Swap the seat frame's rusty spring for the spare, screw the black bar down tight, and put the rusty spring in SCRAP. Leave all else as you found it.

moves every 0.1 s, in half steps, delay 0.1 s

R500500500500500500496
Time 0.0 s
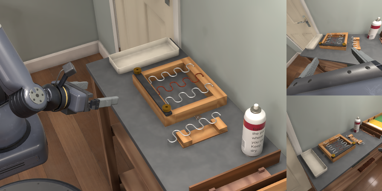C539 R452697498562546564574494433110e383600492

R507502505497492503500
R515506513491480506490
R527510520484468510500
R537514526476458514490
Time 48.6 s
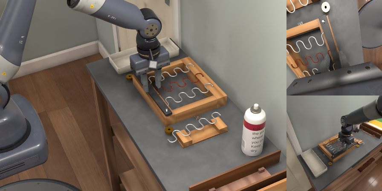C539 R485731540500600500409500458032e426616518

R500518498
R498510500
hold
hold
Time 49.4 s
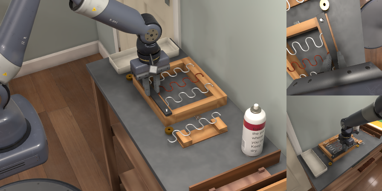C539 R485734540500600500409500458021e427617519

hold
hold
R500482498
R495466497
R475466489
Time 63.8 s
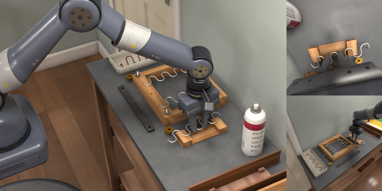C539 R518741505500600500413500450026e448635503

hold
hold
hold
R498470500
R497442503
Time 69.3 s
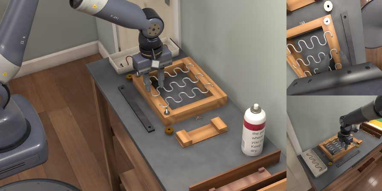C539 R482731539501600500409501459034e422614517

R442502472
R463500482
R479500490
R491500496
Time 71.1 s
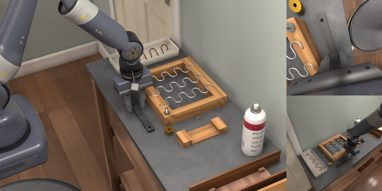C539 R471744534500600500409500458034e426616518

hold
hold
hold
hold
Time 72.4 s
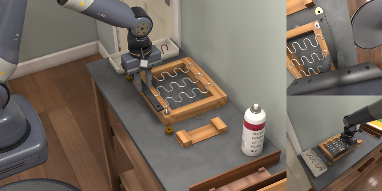C539 R482727539500600499409500458021e423614518

R513510505502500500500
hold
hold
hold
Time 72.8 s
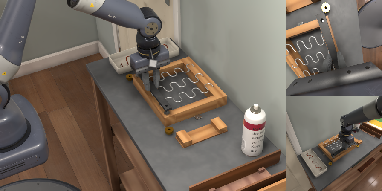C539 R485729540500600500409500458021e424615518

hold
R500500498
R500502498
R500506498
R498508498
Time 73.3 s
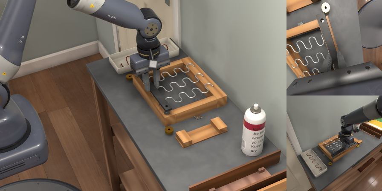C539 R485730540500600500409500458021e425616518

R498510498
R498510498
R500510500
R500510500
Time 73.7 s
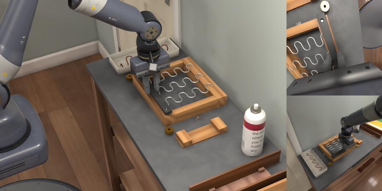C539 R485733540500600500409500458021e426617519

R500508498
R498506498
hold
hold
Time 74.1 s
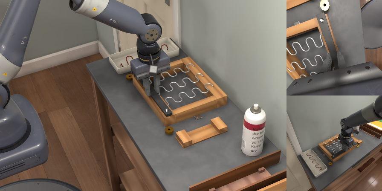C539 R485734540500600500409500458021e427617519

hold
R500500498500500500511
hold
hold
R498500500
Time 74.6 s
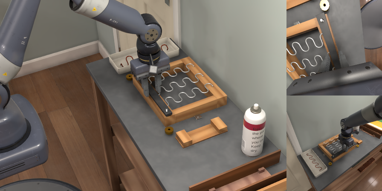C539 R485734540500600500409500458032e427617519

R500486498
R499458496
R508450473
R520470436
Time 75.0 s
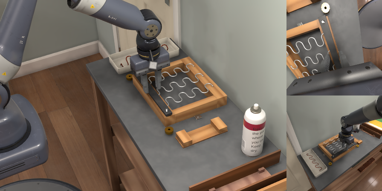C539 R485729539500600500409500458032e425616518

R531490409500500500503
R534498398
R533502402
R531502409
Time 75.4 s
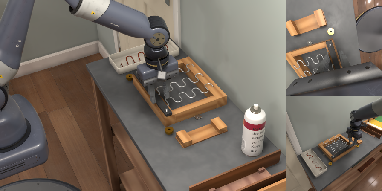C539 R492727520500600500409500458035e426615510

R523502429
R514502452
R508500473
hold
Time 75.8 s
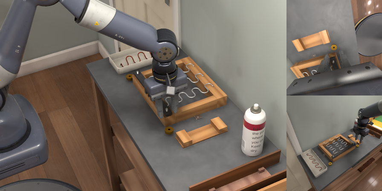C539 R496727506500600500409500458035e430617503

hold
hold
hold
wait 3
R498522500500516500500
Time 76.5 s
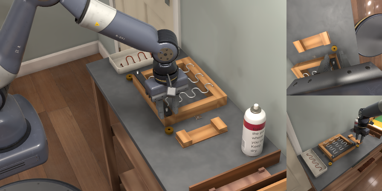C539 R496727506500600500409500458035e430617503

R498548498500530500500
R500562498500522500500
R500560498
R500548498
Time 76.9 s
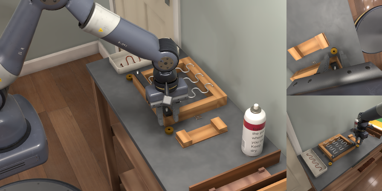C539 R496737505500600500404500472035e436622503

R498532498
R498514500
hold
hold
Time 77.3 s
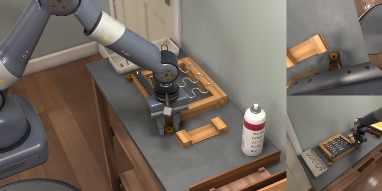C539 R496743505500600500404500471035e438624503

R500498498500500500478
hold
hold
R498500500
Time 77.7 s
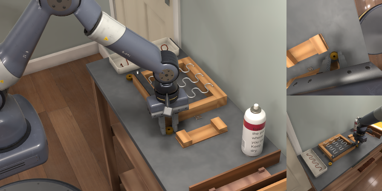C539 R496743505500600500404500471025e438624503

hold
hold
R498472500
R498444500502496500500
R500428500502470500500
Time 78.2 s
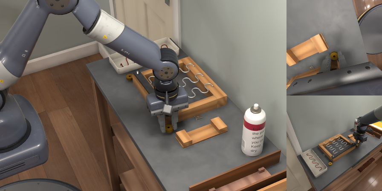C539 R496738506500600500405500470025e435621503

R498430502500438500500
R498448517498412500500
R497472531500396498500
R495490542500392498500
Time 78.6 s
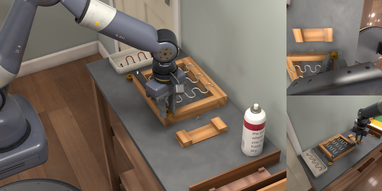C539 R496727509500600500438500421025e429617504

R494498545500398500500
R496506536500426500500
R499508521500454500500
R498506509500480500500
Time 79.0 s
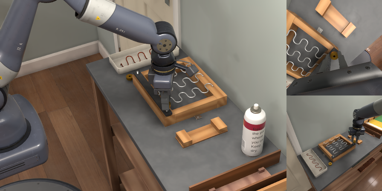C539 R495728516500600500488500401025e429617507

hold
hold
R500498498
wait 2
R500504498
R500508500
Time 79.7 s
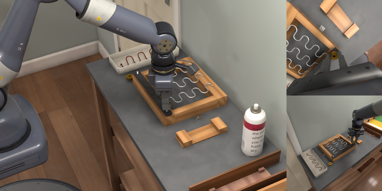C539 R495728517500600500493500400025e430617508

R500510500
R498508500
R498506500
hold
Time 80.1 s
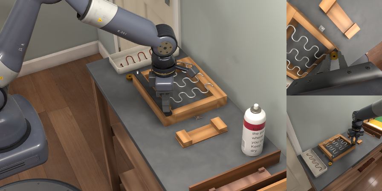C539 R495730517500600500493500400025e431618508

R498500500
hold
R498500500500506500500
R498500500502546500500
R498500500502588500500
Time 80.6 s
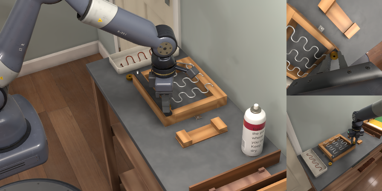C539 R495730517500600500479500402025e431618508

R498500500502608502500
R498500500502612502500
R498500500502614500500
R498500500502612500500
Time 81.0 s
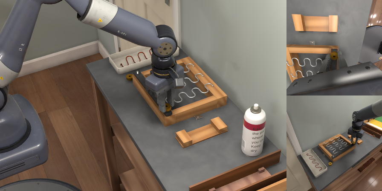C539 R495730517500600500414500449025e431618508

R498500500502612502500
R498500500502612502500
R498500500502610500500
R498500500502614500500
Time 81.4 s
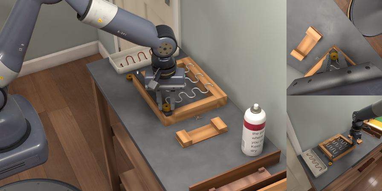C539 R495730517500600500402500519025e431618508

R498500500502612502500
R498500500502612502500
R498500500502612502500
R498500500502614502500
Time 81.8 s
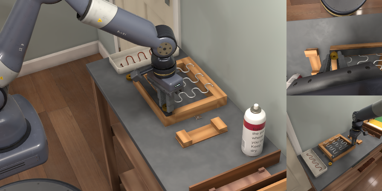C539 R495730517500600500449500586025e431618508

R498500500502612502500
R498500500502612502500
R498500500502610502500
R498500500502612500500
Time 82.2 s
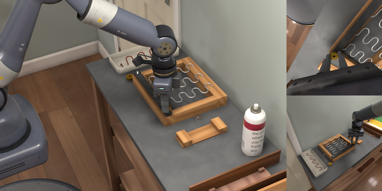C539 R495731517500600499540501592025e431618508

R498500500502612500500
R498500500502614500500
R498500500502612500500
R498500500502614500500
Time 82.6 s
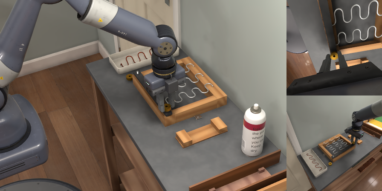C539 R495731517500600499595501532025e431618508

R498500500502614500500
R498500500502612500500
R498500500502614500500
R498500500502612500500
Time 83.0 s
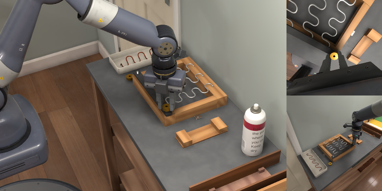C539 R495731517500600500587500451025e431618508

R498500500502614500500
R498500500502604500500
R498500500502566500500
R498500500502524500500
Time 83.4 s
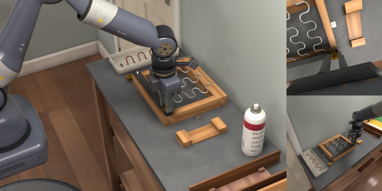C539 R495731517500600500534500406025e431618508

hold
hold
R498500500500500500510
hold
